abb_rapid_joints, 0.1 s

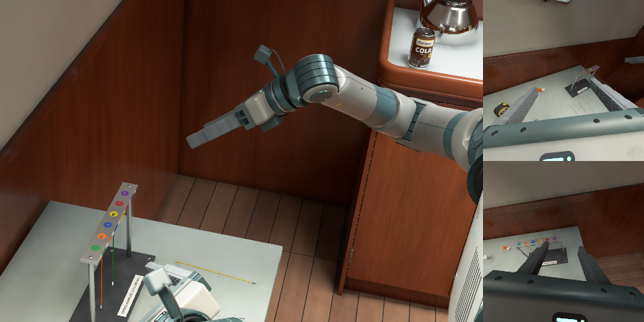R joints 21 58 -6 135 -138 86 57, 596 -408 347, 77 -1 -64, -19 -96 -22, 71. L joints 37 30 -18 137 -128 86 37, 588 112 399, 64 -59 -49, -50 -80 33, 128. Torso joints 866. Camera 329 855 1215, 12 -80 -58, -98 -20 8
T_ROB_R: MoveAbsJ [20.9,57.7,-6.3,134.9,-137.9,85.9,56.7], vmax, fine, tool0;
T_ROB_R: g_MoveTo 71.0;
T_ROB_L: MoveAbsJ [36.7,30.4,-18.0,137.0,-127.5,86.2,37.4], vmax, fine, tool0;
T_ROB_L: g_MoveTo 128.0;
Set_torso [866.1];

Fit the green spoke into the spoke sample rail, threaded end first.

T_ROB_R: MoveAbsJ [34.1,47.5,-17.4,128.3,-143.5,99.3,63.8], vmax, fine, tool0;
T_ROB_R: g_MoveTo 63.0;
T_ROB_L: MoveAbsJ [36.6,30.5,-17.9,137.0,-127.4,86.1,37.3], vmax, fine, tool0;
